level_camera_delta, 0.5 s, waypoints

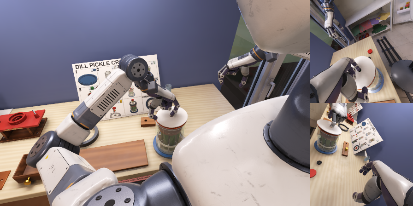R 326 404 627, 0 100 0, -91 0 41, 62, tips 14 8 124, 23 85 126, 6 85 125, -10 40 66, -22 39 60. L 22 432 448, -5 98 -17, -90 -12 -41, 35, tips 15 -14 112, 14 -82 114, 6 -45 65, -10 -42 57, -21 -41 52. Base. Camera 621, -1 63 78, 100 2 0

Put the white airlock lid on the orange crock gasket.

R500500500500500500499t500500500i500500500m500500500r500500500l500500500 L502498498500500500501t500502500i501500499m500501509r500502506l500501505 B500500500
